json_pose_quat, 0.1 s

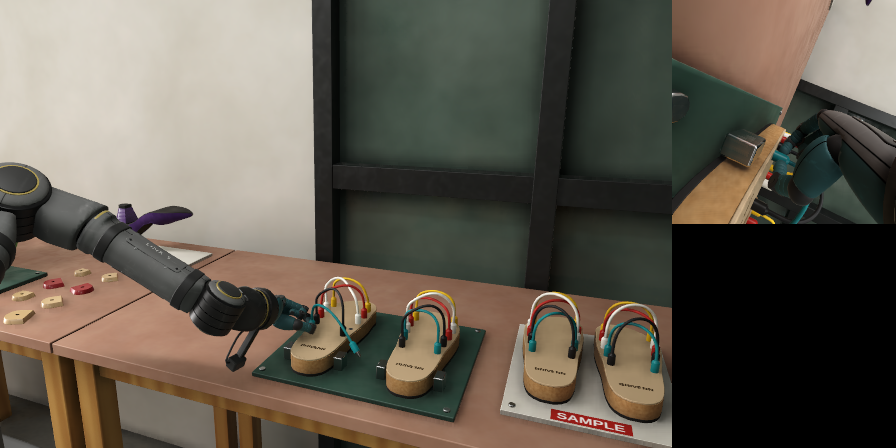R 553 -217 46, 53 -71 -47, 82 58 5, 2, tips 13 28 91, 15 48 93, 5 38 52. Base. Camera -231 -589 454, 89 38 -26, 39 -92 -1
{"arm": {"position": [0.553, -0.217, 0.046], "rotation": [0.467, 0.406, 0.755, -0.217], "gripper": 0.002, "thumb": [0.013, 0.028, 0.091], "index": [0.015, 0.048, 0.093], "middle": [0.005, 0.038, 0.052]}, "base": [0.000, 0.000, 0.000]}

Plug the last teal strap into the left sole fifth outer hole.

{"arm": {"position": [0.548, -0.210, 0.051], "rotation": [0.465, 0.411, 0.753, -0.216], "gripper": 0.005, "thumb": [0.013, 0.026, 0.090], "index": [0.015, 0.049, 0.092]}}
